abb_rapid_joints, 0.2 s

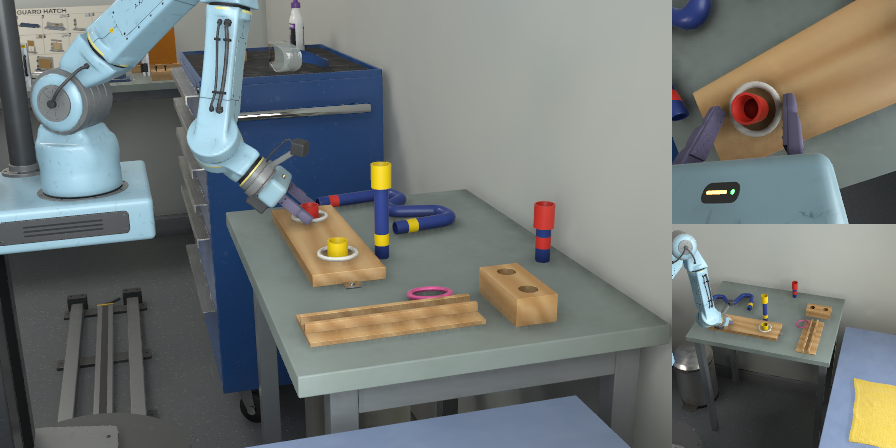R joints 30 45 -20 138 -18 -66 -148, 427 -285 34, 71 -22 -67, -29 -96 0, 72. Torso joints 504. Base. Camera 141 -1644 461, 23 92 -30, 97 -25 -3
MoveAbsJ [29.9,44.8,-19.8,138.4,-17.9,-66.0,-148.4], vmax, fine, tool0;
g_MoveTo 72.0;
Set_torso [504.3];
Set_base [0.0,0.0,0.0];

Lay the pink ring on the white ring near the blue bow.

MoveAbsJ [29.7,43.9,-20.1,138.6,-18.6,-65.3,-148.2], vmax, fine, tool0;
Set_base [0.0,-0.2,0.0];
